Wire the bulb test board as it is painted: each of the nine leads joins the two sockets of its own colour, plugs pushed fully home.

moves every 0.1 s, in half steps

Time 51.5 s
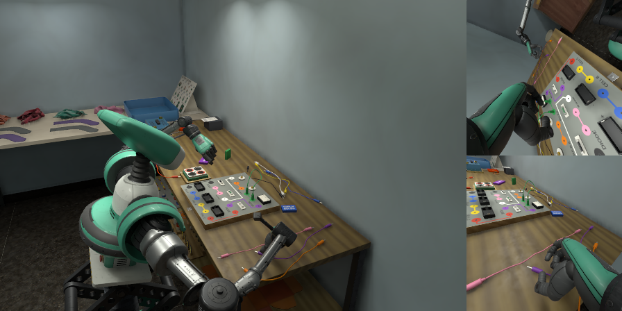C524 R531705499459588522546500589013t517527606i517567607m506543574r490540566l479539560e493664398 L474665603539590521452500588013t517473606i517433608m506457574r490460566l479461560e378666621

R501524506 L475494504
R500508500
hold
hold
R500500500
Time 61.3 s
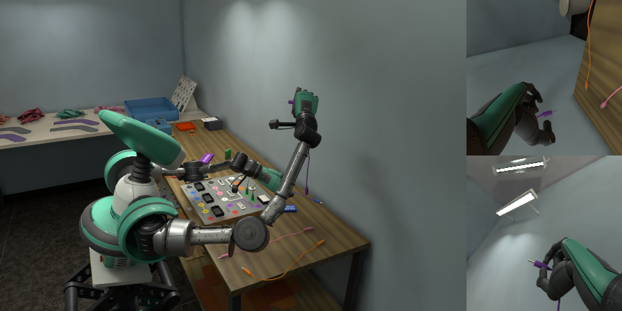C524 R556576535498530595516406530001t518535606i519556608m506545562r490543555l478542550e515643439 L556660527580547536459500591025t517481607i517425608m506457574r490460566l479461560e458671589

hold
hold
hold
hold
hold
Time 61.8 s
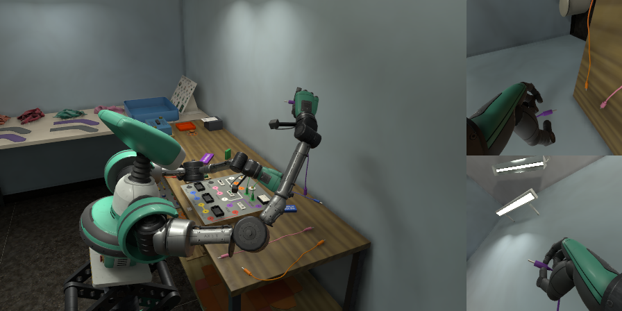C524 R556576535498530595516406530001t518535606i519556608m506545562r490543555l478542550e515643439 L556660527580547536459500591025t517481607i517425608m506457574r490460566l479461560e458671589

hold
hold
hold
hold
hold
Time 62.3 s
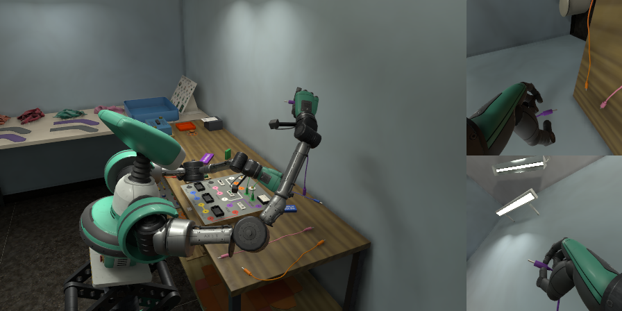C524 R556576535498530595516406530001t518535606i519556608m506545562r490543555l478542550e515643439 L556660527580547536459500591025t517481607i517425608m506457574r490460566l479461560e458671589

hold
hold
hold
hold
hold
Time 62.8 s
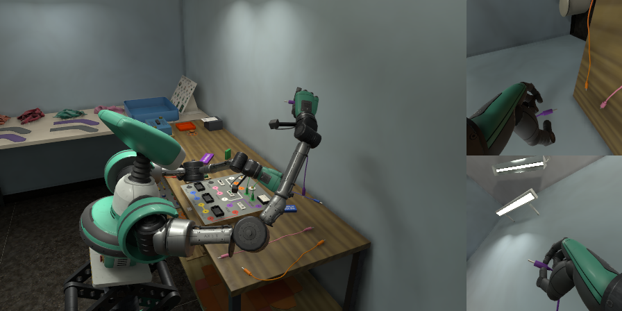C524 R556576535498530595516406530001t518535606i519556608m506545562r490543555l478542550e515643439 L556660527580547536459500591025t517481607i517425608m506457574r490460566l479461560e458671589

Rt501508496i501493496r500500501
hold
hold
hold
hold
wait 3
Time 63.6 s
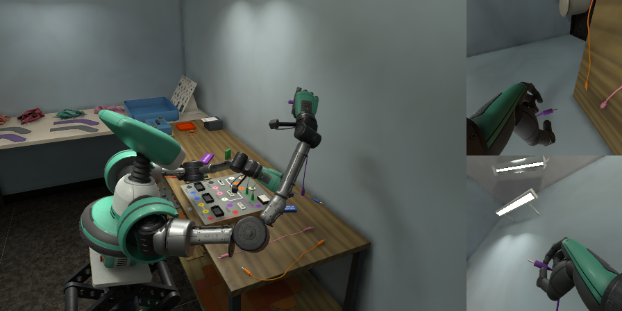C524 R556576535498530595516406530001t518535606i519556608m506545562r490543556l478542550e515643439 L556660527580547536459500591025t517481607i517425608m506457574r490460566l479461560e458671589

hold
L516500499501500498500t500495500i500505500
L537500498
L558502499503500492500i500505500
L569502502504500488500i500504500
